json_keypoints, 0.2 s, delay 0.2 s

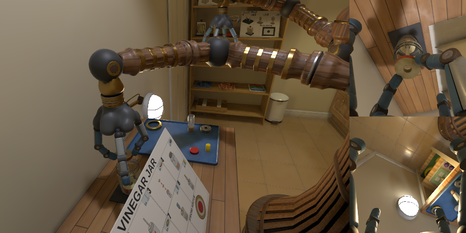R 688 -320 359, 0 0 -100, 0 100 0, 195, tips 0 -110 179, 109 0 179, 0 109 179, -109 0 179. L 688 576 176, -1 0 -100, -71 -71 1, 43, tips 0 32 178, 115 0 177, -1 -30 177, -115 0 177. Base. Camera 299 912 586, 44 -75 -50, -87 -50 -2
{"right": {"points": [688.2, -320.0, 479.4, 687.9, -427.5, 359.3, 688.1, -212.1, 359.6], "thumb": [0.0, -109.6, 178.9], "index": [109.4, 0.0, 179.0], "middle": [0.0, 109.4, 179.0], "ring": [-109.4, 0.0, 179.0]}, "left": {"points": [688.8, 575.9, 295.7, 665.7, 553.5, 175.9, 710.1, 597.7, 175.4], "thumb": [0.0, 32.2, 177.6], "index": [115.3, 0.0, 176.5], "middle": [-0.5, -30.1, 177.0], "ring": [-115.5, 0.0, 177.1]}, "base": [0.0, 0.0, 0.000]}

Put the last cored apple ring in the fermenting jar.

{"right": {"points": [688.2, -320.2, 479.4, 687.9, -427.6, 359.1, 688.0, -212.2, 359.6]}, "left": {"points": [688.5, 575.4, 268.8, 671.5, 558.3, 148.8, 705.7, 591.7, 148.8], "thumb": [0.0, 7.2, 164.6], "index": [115.4, 0.0, 176.4], "middle": [0.3, 4.0, 157.0], "ring": [-115.9, 0.0, 176.9]}, "base": [0.0, -0.1, 0.000]}
